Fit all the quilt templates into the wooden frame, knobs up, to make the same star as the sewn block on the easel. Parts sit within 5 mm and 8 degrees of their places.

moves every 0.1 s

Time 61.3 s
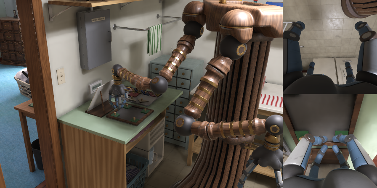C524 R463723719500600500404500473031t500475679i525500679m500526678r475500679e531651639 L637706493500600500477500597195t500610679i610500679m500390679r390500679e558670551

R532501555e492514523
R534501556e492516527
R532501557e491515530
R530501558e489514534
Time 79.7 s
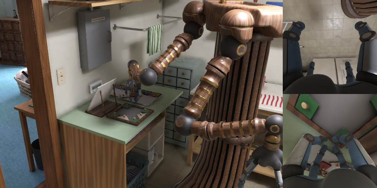C524 R487723748501600500413501550030t500476678i525500679m500525679r475500679e513642648 L637706493500600500477500597195t500610679i610500679m500390679r390500679e558670551

R475502562500470501500e483525560
R473502561500470501500e485520561
R472501560500470502500e486513561
R471501558501471502500e487507559
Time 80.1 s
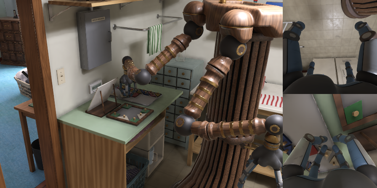C524 R476724775501600499400502506030t500476678i525500679m500525679r475500679e506651676 L637706493500600500477500597195t500610679i610500679m500390679r390500679e558670551

R474503551501475502500e489503551
R478506540501479502500e492501542
R486507524501487502500
R493506510501495502500
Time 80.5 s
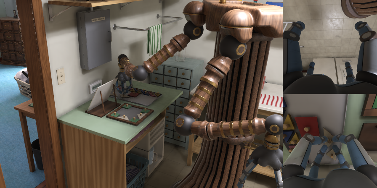C524 R468725792502600499403501476030t500476678i525500679m500525679r475500679e502652696 L637706494500600500477500597195t500610679i610500679m500390679r390500679e558670551

R497503503
R499501501
R500501500501500501500
hold
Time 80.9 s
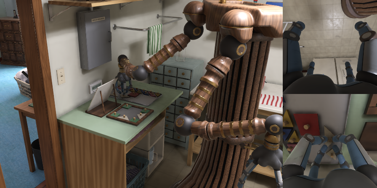C524 R466727793500600500403500474030t500476678i525500679m500525679r475500679e502652696 L637706493500600500477500597195t500610679i610500679m500390679r390500679e558670551

hold
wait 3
R501500499
hold
hold
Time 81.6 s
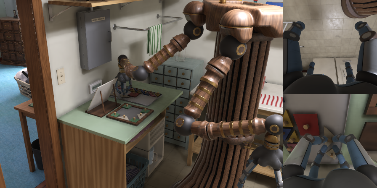C524 R466727793500600500403500474030t500476678i525500679m500525679r475500679e503652695 L637706493500600500477500597195t500610679i610500679m500390679r390500679e558670551

hold
R501508500t500504501i495500500m500495500r506500500
R501514500
R501514500t500505500i495500500m500494500r506500500
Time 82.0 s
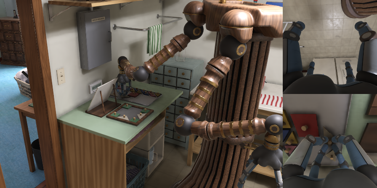C524 R466730793500600500403500474023t500479679i521500679m500522679r479500679e503653696 L637706493500600500477500597195t500610679i610500679m500390679r390500679e558670551

R501510500t500506500i494500500m500494500r506500500
R501506500t500506500i494500500m500494500r506500500
Rt500505500i494500500m500494500r506500500
Rt500506499i494500499m500494499r507500499
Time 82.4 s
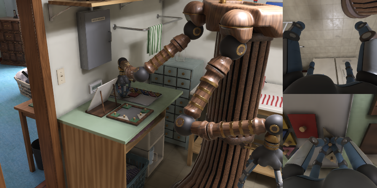C524 R466732793500600500403500474012t500485680i516500680m500516680r484500680e504654696 L637706493500600500477500597195t500610679i610500679m500390679r390500679e558670551

Rt500502499i497500498m500496498r504500498
Rt500505497i493500495m500492495r508500495
R501499500t500508495i488500493m500488492r512500492
R501492500t500509495i487500493m499487492r513500492
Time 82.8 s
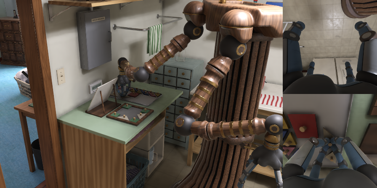C524 R466732793500600500403500474009t500486679i515500679m501515679r486500679e504654696 L637706493500600500477500597195t500610679i610500679m500390679r390500679e558670551

R501484500
R504477497e494492493
R507475490e496493487
R515483477e505502474
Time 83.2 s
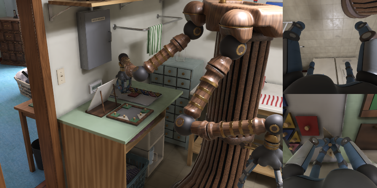C524 R467723791500600500403500474009t500486679i514500679m500515679r486500679e503652693 L637706494500600500477500597195t500610679i610500679m500390679r390500679e558670551

R524494463e516510462
R528500453e523513454
R529501447e528511450
R528502445499499499500e530508449
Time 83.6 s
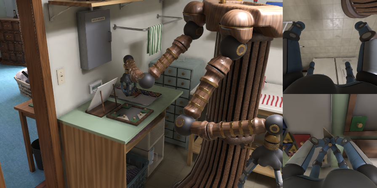C524 R480721768499600501404499474009t500486679i514500679m500515679r486500679e512657673 L637706493500600500477500597195t500610679i610500679m500390679r390500679e558670551

R525501443e531503449
R524502443e532500449
R524502444e533496450
R523503448e532493455
